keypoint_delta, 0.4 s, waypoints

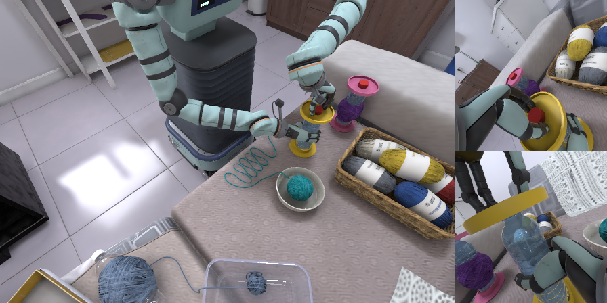R 277 589 515, 78 34 53, 55 3 -83, 28, tips 17 18 103, 18 58 104, 4 59 105. L 259 478 501, 0 100 0, -88 0 -48, 37, tips 18 -15 104, 17 -66 106, 2 -64 106. Camera 677, -3 81 59, 100 4 0

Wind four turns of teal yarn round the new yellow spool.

R500501500509500488492499513t501516497i499489498m500494498 L500501500487500493513500507t495508500i501494499m501492500
